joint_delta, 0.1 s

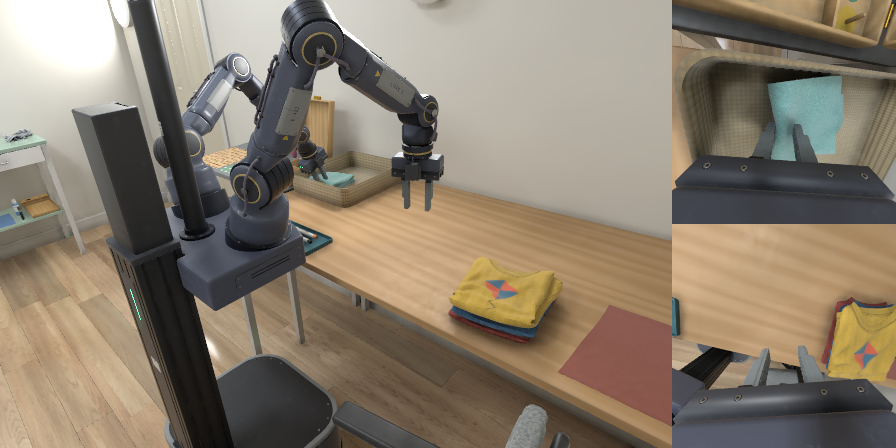R joints 70 13 47 111 -34 56 -26, 345 -411 983, 0 0 -100, 34 -94 0, 40. L joints 8 56 0 85 -47 20 119, 618 251 819, 38 0 -93, 93 0 38, 25. Torso joints 548. Base. Camera -445 -1000 1423, 60 67 -44, 72 -69 -8

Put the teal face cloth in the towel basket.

L499498498504500499501505 B500500500
